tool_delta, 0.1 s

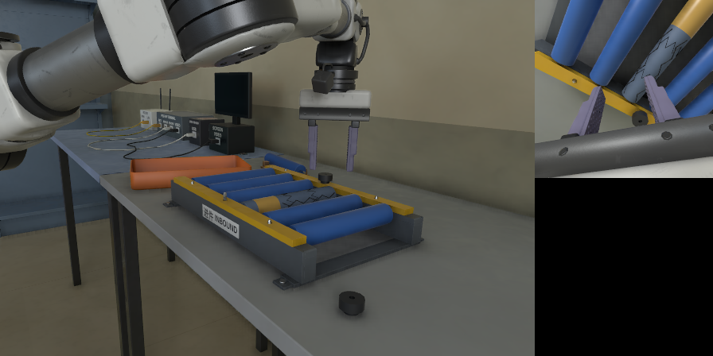R 110 131 651, 0 100 -1, -99 0 16, 50. Base. Camera 1043, 0 24 97, 100 -2 0

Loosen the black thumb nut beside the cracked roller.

R469504499501500520500
